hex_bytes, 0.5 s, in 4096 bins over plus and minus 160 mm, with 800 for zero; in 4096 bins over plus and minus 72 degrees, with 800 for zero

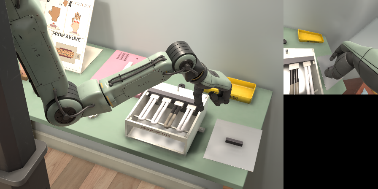R 227 879 1014, 3 100 1, 92 -3 39, 24, tips 19 26 149, 20 87 150, 8 52 89, -13 48 79. Base. Camera 1017, 1 64 77, 100 -1 0

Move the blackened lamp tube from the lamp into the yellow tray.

A0D6017F27EF7E8A18E747FF83C8018057C4802800800800800800800800800800
